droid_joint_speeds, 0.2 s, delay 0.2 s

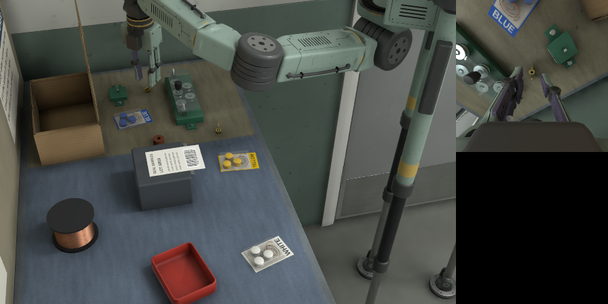R joints -55 99 83 84 -99 -98 -113, 782 120 51, 0 0 -100, 99 -14 0, 34. Torso joints 578. Base. Camera 213 1277 895, 22 -72 -66, -96 -29 0

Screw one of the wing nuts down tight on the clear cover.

[0.00, -0.06, 0.04, 0.03, 0.05, 0.04, -0.01, 0.75, 0.000, 0.000, 0.000, 0.00]
